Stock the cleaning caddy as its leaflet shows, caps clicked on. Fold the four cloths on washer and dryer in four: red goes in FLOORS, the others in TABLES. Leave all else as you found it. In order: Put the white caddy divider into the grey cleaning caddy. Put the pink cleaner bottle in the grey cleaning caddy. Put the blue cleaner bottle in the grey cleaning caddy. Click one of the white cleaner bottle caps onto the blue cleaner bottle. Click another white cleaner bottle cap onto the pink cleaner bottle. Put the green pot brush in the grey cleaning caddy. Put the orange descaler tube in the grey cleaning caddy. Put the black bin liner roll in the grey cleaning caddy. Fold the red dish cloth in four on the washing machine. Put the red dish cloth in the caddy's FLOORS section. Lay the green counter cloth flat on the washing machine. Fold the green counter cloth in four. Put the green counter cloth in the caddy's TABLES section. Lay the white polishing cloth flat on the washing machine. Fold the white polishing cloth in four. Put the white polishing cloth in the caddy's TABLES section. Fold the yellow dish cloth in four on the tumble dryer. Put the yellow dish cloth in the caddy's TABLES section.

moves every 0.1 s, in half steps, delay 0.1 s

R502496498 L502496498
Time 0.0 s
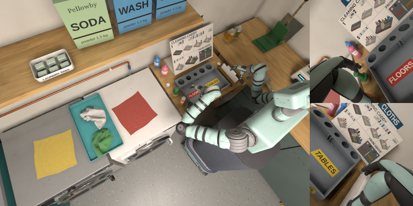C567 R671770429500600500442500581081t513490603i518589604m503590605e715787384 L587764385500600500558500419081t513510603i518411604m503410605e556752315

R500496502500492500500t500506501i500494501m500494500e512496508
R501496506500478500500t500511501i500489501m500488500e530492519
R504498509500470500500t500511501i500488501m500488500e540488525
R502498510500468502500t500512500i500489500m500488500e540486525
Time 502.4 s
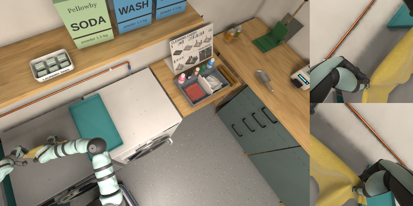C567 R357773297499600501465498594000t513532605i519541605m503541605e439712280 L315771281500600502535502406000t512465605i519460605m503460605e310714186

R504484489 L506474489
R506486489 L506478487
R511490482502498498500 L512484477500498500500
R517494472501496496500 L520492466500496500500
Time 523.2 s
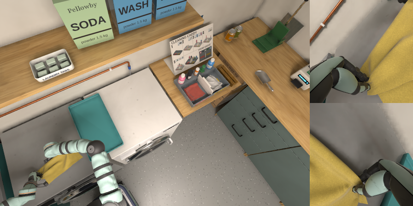C567 R363802289530592474452538579000t513532605i519541605m503541605e433729281 L326805248498600503560503420000t512469605i520459605m504462604e304720179

hold
hold
L500500498
L500494498
L500488498
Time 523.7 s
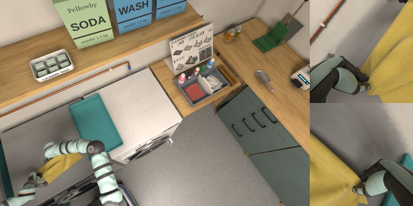C567 R363802289530592474452538579000t513532605i519541605m503541605e433729281 L326805248498600503560503420000t512469605i520459605m504462604e304720179

L502484498
L504482497
L504482499
L506482499
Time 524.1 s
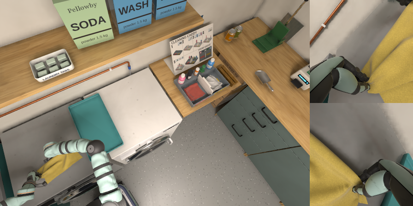C567 R363802289530592474452538579000t513532605i519541605m503541605e433729281 L326803248498600503560503420000t512468605i520459605m504462604e304718178

L508482498
L508482498e507488507
L510482500
L510482500
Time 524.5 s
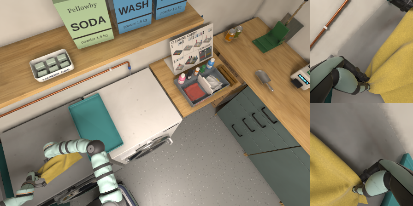C567 R363802289530592474452538579000t513532605i519541605m503541605e433729281 L327799249498600503560503420000t512468605i520459605m504462604e304715178

L510480498
L510480498
L510484498
L510492498500498500500
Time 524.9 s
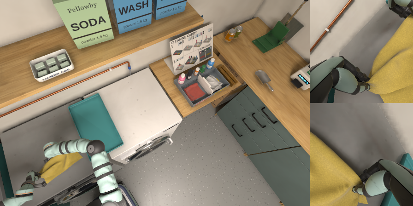C567 R363802289530592474452538579000t513532605i519541605m503541605e433729281 L329795249498600503560503420000t512468605i520459605m504462604e305712178

L511500496500496500500
L511504496500494500500
L511506496
L511506494500496500500
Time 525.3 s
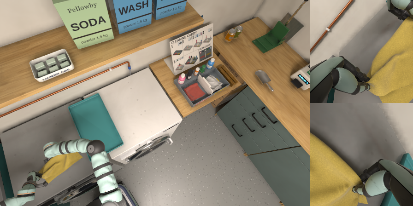C567 R363802289530592474452538579000t513532605i519541605m503541605e433729281 L331795248498600503562503422000t512468605i520459605m504462604e306712180

L511504494500496500500
L507502497
hold
hold
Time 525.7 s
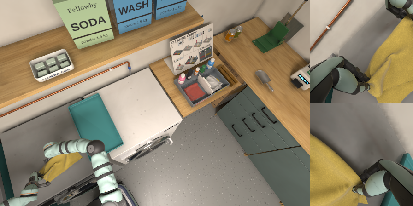C567 R363802289530592474452538579000t513532605i519541605m503541605e433729281 L333797248498600503564503423000t512468605i520459605m504462604e307713181

hold
L501504496
L501512494
L501518494500502500500
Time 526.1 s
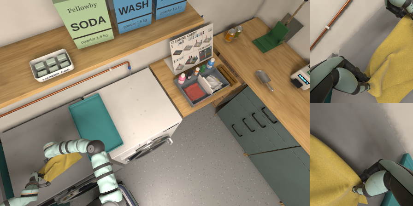C567 R363802289530592474452538579000t513532605i519541605m503541605e433729281 L333798247498600503564503424000t512468605i520459605m504462604e307714181

L501516494
L501512496
L500510498
L500508500
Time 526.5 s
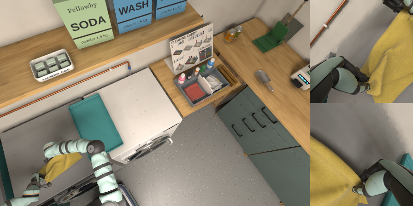C567 R363802289530592474452538579000t513532605i519541605m503541605e433729281 L333802247498600503564503423000t512468605i520459605m504462604e306716182

L500506500
L498504500
L498502500
L500502500
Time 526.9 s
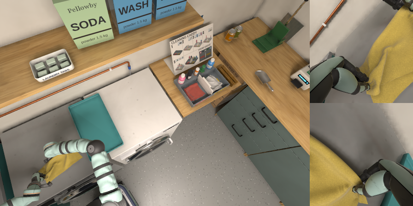C567 R363802289530592474452538579000t513532605i519541605m503541605e433729281 L332804247498600503564503423000t512468605i520459605m504462604e306718182

L500502500
L498502502
L498502502
hold
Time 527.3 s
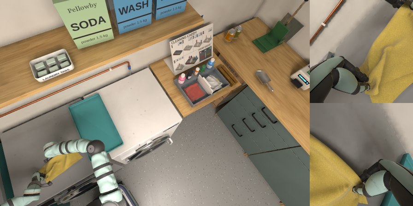C567 R363802289530592474452538579000t513532605i519541605m503541605e433729281 L332805248498600503564503423000t511468605i520459605m504462604e306719182

L500500498
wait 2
L502500498
L503500495t502495498i498502499m499495501
L505500493t501508500i499489502m499482502
L505500493t501517500i499480501m499474503
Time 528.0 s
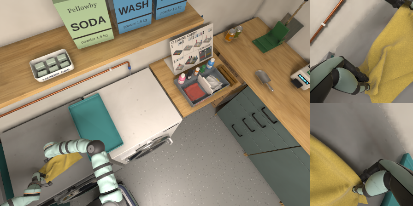C567 R363802289530592474452538579000t513532605i519541605m503541605e433729281 L332805247498600503564503423000t511468605i519459605m504460605e306719182

L505500493502500502500t502518500i499477501m500481501
L507500493t502519499i498478498m501486499
L507500493t501514499i498481496m501491498
L505500495t501512499i498487496e503498504
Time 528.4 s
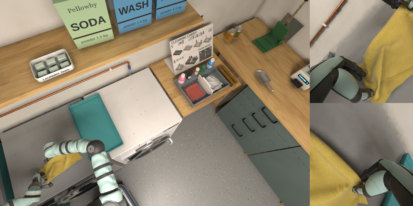C567 R363802289530592474452538579000t513532605i519541605m503541605e433729281 L333805246498600504564505423035t513484604i517437606m504437606e306719182

L505500495i500498499m500499499e503498504
L507500493t500501500i501501502m499500500e503500504
L507500493t500491500i501506502m500502500
L505500493t500486500i501507501m500503500
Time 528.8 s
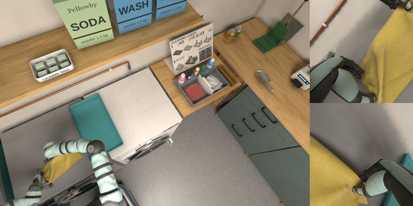C567 R363802289530592474452538579000t513532605i519541605m503541605e433729281 L334805245498600504564504423046t513490603i517430604m503434605e306719183

L505500493500500502500t500487500i500507500
L505500495
Lt500495500i500503500m500502500
Lt500498500m500502500
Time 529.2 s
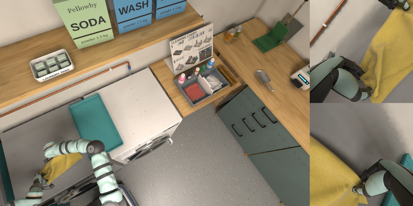C567 R363802289530592474452538579000t513532605i519541605m503541605e433729281 L335805245497600504564505423028t513477603i517438605m504437605e307719183

Lt500500501m500502500
hold
Lt500501500
Lt500501500m500501500
L499500496502502500500
L501500496502504500500t500505501i500498501m500499501
L501500494500508500500t500511501i500494501m500494501
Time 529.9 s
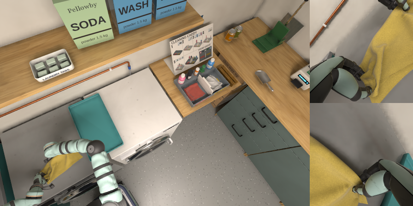C567 R363802289530592474452538579000t513532605i519541605m503541605e433729281 L335805244497600504563505422025t513477604i518439605m504439605e306719183

L501500494498508500500t500515501i500491501m500491501
L501500494500508500500t499515501i500493500m500492500
L503500493500510500500t499513500
L502500491500510500500t499511500
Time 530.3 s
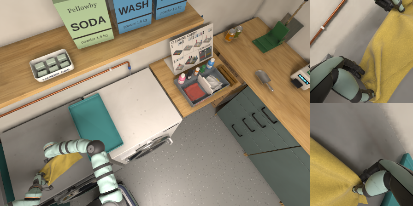C567 R363802289530592474452538579000t513532605i519541605m503541605e433729281 L335805244498600504559505419042t513486604i518431606m504432606e305719181

L500502492500510500500t500509500
L501500494500508500500
hold
Lt499502500
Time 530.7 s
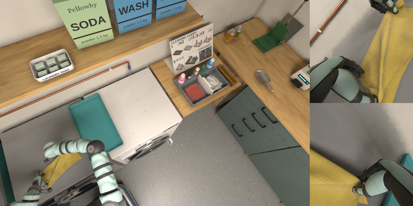C567 R363802289530592474452538579000t513532605i519541605m503541605e433729281 L335805243498600504553504415053t513495605i518430606m504430605e304718179

Lt499494500i500503500m500502500
Lt500489499i500506499m500503499
Lt500489499
Lt500490499i500505499m500504499
Li500503500m500504500
